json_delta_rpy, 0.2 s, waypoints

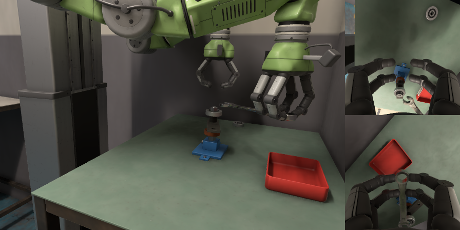R 478 -139 141, 0 1 -100, -75 -66 -1, 19, tips 18 -17 130, 18 17 130, -18 12 130, -18 -13 130. L 330 130 161, 0 0 -100, 99 10 0, 28, tips 18 22 130, 18 -21 130, -18 -21 130, -18 21 130. Base. Camera 373 -646 260, -22 94 -25, 97 24 3

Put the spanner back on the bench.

{"right": {"position": {"x": 15.3, "y": 66.8, "z": -32.3}, "rotation": {"roll": -0.3, "pitch": 0.2, "yaw": -24.6}, "grip": 0.03, "thumb": {"thumb_x": 0.4, "thumb_y": 17.4, "thumb_z": -12.7}, "index": {"index_x": 0.0, "index_y": -28.8, "index_z": -22.8}, "middle": {"middle_x": 0.0, "middle_y": -24.9, "middle_z": -17.5}, "ring": {"ring_x": 0.0, "ring_y": 25.0, "ring_z": -17.4}}, "left": {"position": {"x": -1.2, "y": -0.2, "z": 0.4}, "rotation": {"roll": -0.3, "pitch": -0.1, "yaw": 0.1}, "thumb": {"thumb_x": 0.0, "thumb_y": -0.6, "thumb_z": -0.7}, "index": {"index_x": 0.0, "index_y": -0.3, "index_z": 0.1}, "middle": {"middle_x": 0.0, "middle_y": -0.3, "middle_z": 0.1}, "ring": {"ring_x": 0.0, "ring_y": 0.3, "ring_z": 0.1}}, "base": {"forward": 0.8, "left": -0.2, "turn_left": 0.0}}
